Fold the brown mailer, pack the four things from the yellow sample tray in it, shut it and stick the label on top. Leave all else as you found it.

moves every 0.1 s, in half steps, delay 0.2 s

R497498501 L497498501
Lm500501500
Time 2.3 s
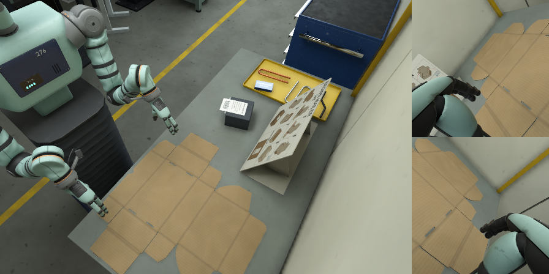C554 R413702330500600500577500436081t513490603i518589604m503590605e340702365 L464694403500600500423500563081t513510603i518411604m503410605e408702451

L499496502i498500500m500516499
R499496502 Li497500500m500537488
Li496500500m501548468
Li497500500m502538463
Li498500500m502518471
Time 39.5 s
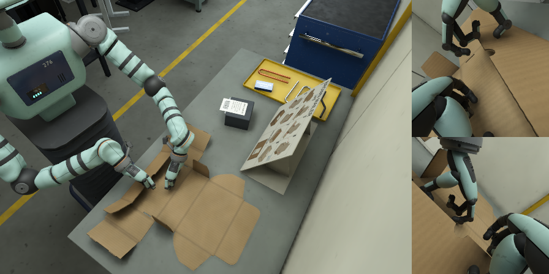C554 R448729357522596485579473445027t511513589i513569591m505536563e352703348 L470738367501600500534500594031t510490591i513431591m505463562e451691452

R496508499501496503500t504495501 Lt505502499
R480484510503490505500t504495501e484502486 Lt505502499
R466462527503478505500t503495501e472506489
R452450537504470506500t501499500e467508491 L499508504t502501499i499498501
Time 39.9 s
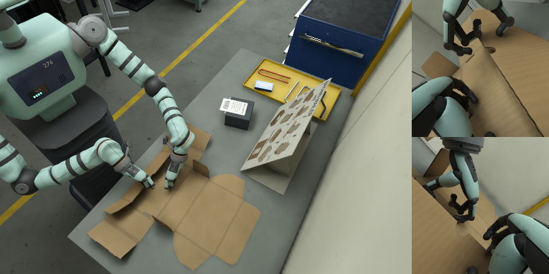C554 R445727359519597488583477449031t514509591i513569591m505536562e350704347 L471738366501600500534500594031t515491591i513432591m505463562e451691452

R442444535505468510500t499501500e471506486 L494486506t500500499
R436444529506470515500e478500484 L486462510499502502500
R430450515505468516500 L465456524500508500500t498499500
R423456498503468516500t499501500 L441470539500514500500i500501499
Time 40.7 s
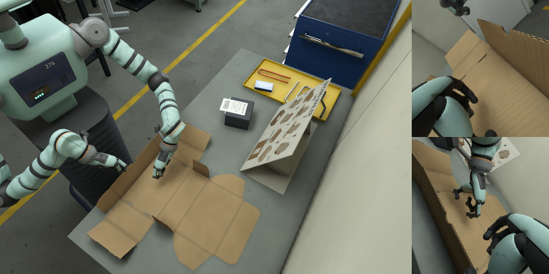C554 R416709361504600498600496492030t513510591i513569591m505536563e333702334 L456730377501600499546500589031t514490591i513431592m505463562e451695466

R403482449501462517500 L456494532501512503500
R408482453501464517500e416446453 L484498511
R442486472501478511500
R480494491501492504500
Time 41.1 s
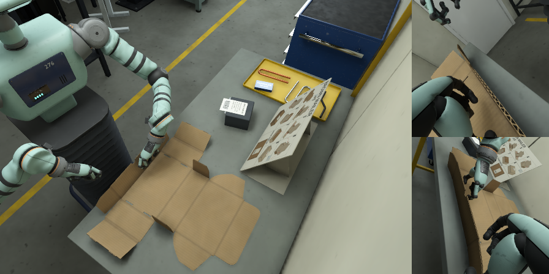C554 R396706350494600498598507519030t513510591i513569591m505536563e314691322 L447728383500600499554500584030t513490591i513431592m505463562e450696472

R496498501 L499498502
hold
hold
Lt501501503i500497504m500500504
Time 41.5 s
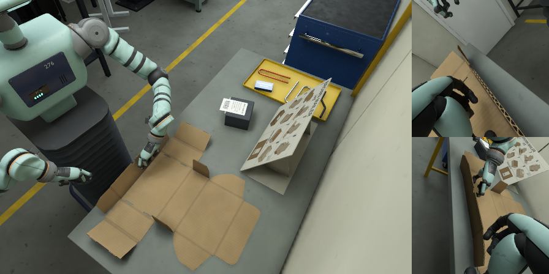C554 R393705349492600498597508523030t513510591i513569591m505536563e312689321 L447729383500600500554500584030t513490591i513431592m505463562e450696472

Lt502506510i501491511m499496519
Lt501513512i502484512m498478536
Lt499518509i504483508m498456538
Lt500514504i505490503m499455525
Lt500509501i504496501
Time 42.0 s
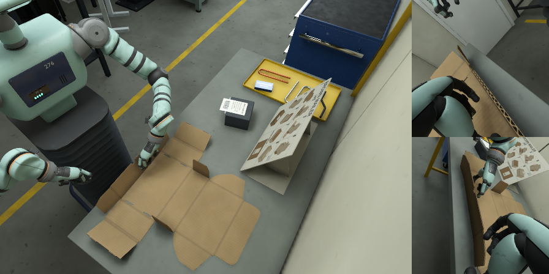C554 R393705349492600498597508523030t513510591i513569591m505536563e312689321 L447729383500600500554500584050t514499602i514418603m504455589e450696472

Lt499503499m500482500
Lt499501500
Ri500500501
Rt500499503i500502505m500500504 Lm500498500
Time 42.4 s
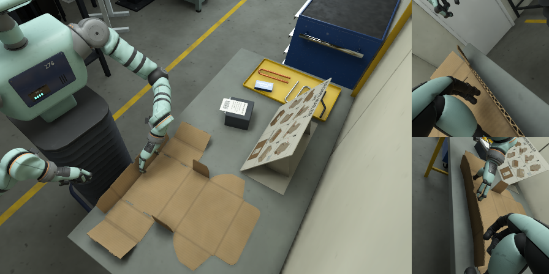C554 R393705349492600498597508523030t513510591i513569591m505536563e312689321 L447729383500600500554500584081t513510603i518412605m503414605e450696472

Rt501494509i501508511m499502517 Li500498499
Rt502486512i503516512m498519535
Rt499482509i503514508m498547538
Rt500486505i504511503m499546527
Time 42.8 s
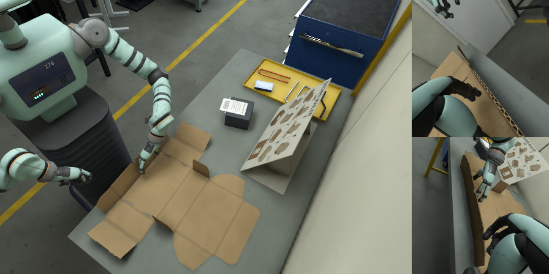C554 R393705349492600498597508523041t514504599i513578601m504538579e312689321 L447729383500600500554500584081t513511603i518414605m503410605e450696472

Rt500492500m500537509
Rt500497500m500518500
Rt499499500i501500500
R500502500t499504501i501497501m500497500 L500500500t500498501i500501500m500503500
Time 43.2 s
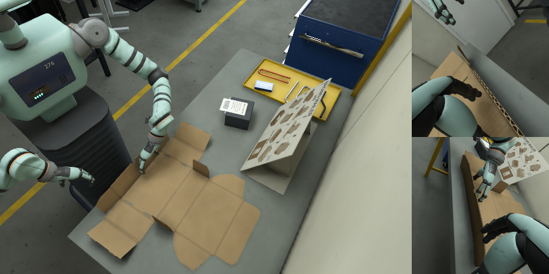C554 R393705349492600498597508523081t514490603i517589604m503586606e312689321 L447729383500600500554500584081t513511603i518414605m503410605e450696472

R500522494500498500500t499505501i500495501m500495500 L503514492500494500500t500495501i500503500m500505500
R502544488500494500500i500496501 L505528485500488500500i500502500m500505500
R503552484500494500500t500506501m500501500 L502534488500490500500t500495501i500500499m500505500
R503554484500496500500t500512502i500497501m500498501e487530532 L499530496i500498498m500505500
